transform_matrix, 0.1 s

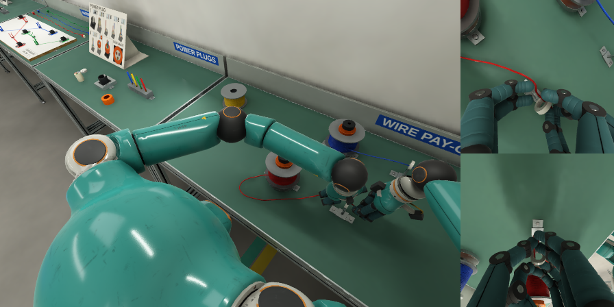R 490 -256 72, -3 33 -94, -100 -9 0, 0, tips 0 -7 146, 12 3 148, -12 3 148. L 496 -196 72, 39 1 -92, 68 -68 27, 10, tips 0 14 129, 12 -13 131, -12 -13 130. Base. Camera 26 -237 744, 45 48 -76, 65 -75 -9
right matrix: 0.089 -0.996 -0.029 0.490 -0.939 -0.093 0.330 -0.256 -0.331 -0.002 -0.943 0.072; gripper: 0.000; thumb: 0.000 -0.007 0.146; index: 0.012 0.003 0.148; middle: -0.012 0.003 0.148
left matrix: 0.628 0.675 0.387 0.496 0.729 -0.685 0.012 -0.196 0.273 0.275 -0.922 0.072; gripper: 0.010; thumb: 0.000 0.014 0.129; index: 0.012 -0.013 0.131; middle: -0.012 -0.013 0.130
base: 0.000 0.000 0.000

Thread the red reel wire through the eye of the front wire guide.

right matrix: 0.089 -0.996 -0.029 0.490 -0.939 -0.093 0.330 -0.258 -0.331 -0.002 -0.943 0.073; thumb: 0.000 0.001 0.143; index: 0.012 -0.004 0.145; middle: -0.012 -0.003 0.145
left matrix: 0.628 0.675 0.387 0.490 0.729 -0.684 0.012 -0.187 0.273 0.275 -0.922 0.086; gripper: 0.013; thumb: 0.000 0.016 0.129; index: 0.012 -0.015 0.131; middle: -0.012 -0.015 0.131
